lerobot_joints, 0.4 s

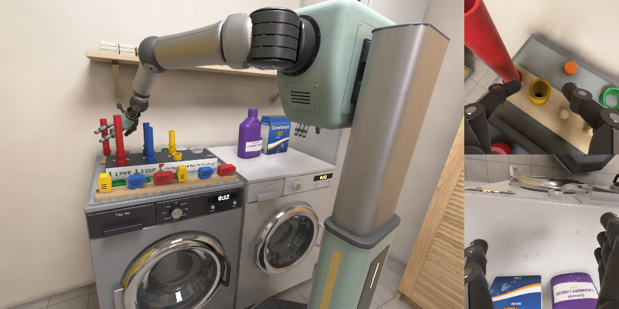R joints -25 110 19 142 -71 5 61, 325 -351 211, 0 0 -100, 0 100 0, 126, tips 0 -75 145, 23 74 147, 0 74 147, -23 74 147. L joints 88 29 -123 46 -32 -11 -135, 853 414 145, 66 25 -71, 34 -94 -1, 48, tips 0 34 145, 23 -102 130, 0 -32 146, -23 -101 131. Torso joints 841. Base. Camera -304 613 409, 75 -58 -30, -59 -80 6
{"right_j1.pos": -24.7, "right_j2.pos": 110.4, "right_j3.pos": 18.6, "right_j4.pos": 142.5, "right_j5.pos": -71.0, "right_j6.pos": 5.2, "right_j7.pos": 61.0, "right_grip.pos": 100, "right_thumb_x.pos": 0.0, "right_thumb_y.pos": -75.3, "right_thumb_z.pos": 145.1, "right_index_x.pos": 23.0, "right_index_y.pos": 73.6, "right_index_z.pos": 146.7, "right_middle_x.pos": 0.0, "right_middle_y.pos": 73.6, "right_middle_z.pos": 146.7, "right_ring_x.pos": -23.0, "right_ring_y.pos": 73.6, "right_ring_z.pos": 146.7, "left_j1.pos": 88.2, "left_j2.pos": 28.8, "left_j3.pos": -122.6, "left_j4.pos": 46.0, "left_j5.pos": -31.6, "left_j6.pos": -11.4, "left_j7.pos": -134.7, "left_grip.pos": 38, "left_thumb_x.pos": 0.0, "left_thumb_y.pos": 33.8, "left_thumb_z.pos": 145.0, "left_index_x.pos": 23.0, "left_index_y.pos": -101.9, "left_index_z.pos": 129.5, "left_middle_x.pos": 0.0, "left_middle_y.pos": -31.7, "left_middle_z.pos": 146.4, "left_ring_x.pos": -23.0, "left_ring_y.pos": -101.0, "left_ring_z.pos": 130.7, "t1.pos": 840.7, "forward.pos": 0.0, "left.pos": 0.0, "turn_left.pos": 0.0}

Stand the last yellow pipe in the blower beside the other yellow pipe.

{"right_j1.pos": -24.8, "right_j2.pos": 110.5, "right_j3.pos": 18.6, "right_j4.pos": 142.5, "right_j5.pos": -71.0, "right_j6.pos": 5.2, "right_j7.pos": 61.1, "right_grip.pos": 100, "right_thumb_x.pos": 0.0, "right_thumb_y.pos": -75.3, "right_thumb_z.pos": 145.1, "right_index_x.pos": 23.0, "right_index_y.pos": 73.6, "right_index_z.pos": 146.8, "right_middle_x.pos": 0.0, "right_middle_y.pos": 73.6, "right_middle_z.pos": 146.8, "right_ring_x.pos": -23.0, "right_ring_y.pos": 73.6, "right_ring_z.pos": 146.8, "left_j1.pos": 85.3, "left_j2.pos": 27.8, "left_j3.pos": -122.6, "left_j4.pos": 42.9, "left_j5.pos": -28.9, "left_j6.pos": -10.5, "left_j7.pos": -134.9, "left_grip.pos": 28, "left_thumb_x.pos": 0.0, "left_thumb_y.pos": 26.6, "left_thumb_z.pos": 145.1, "left_index_x.pos": 23.0, "left_index_y.pos": -102.2, "left_index_z.pos": 129.1, "left_middle_x.pos": 0.0, "left_middle_y.pos": -24.6, "left_middle_z.pos": 146.4, "left_ring_x.pos": -23.0, "left_ring_y.pos": -102.7, "left_ring_z.pos": 129.1, "t1.pos": 840.7, "forward.pos": -0.1, "left.pos": 0.0, "turn_left.pos": 0.0}
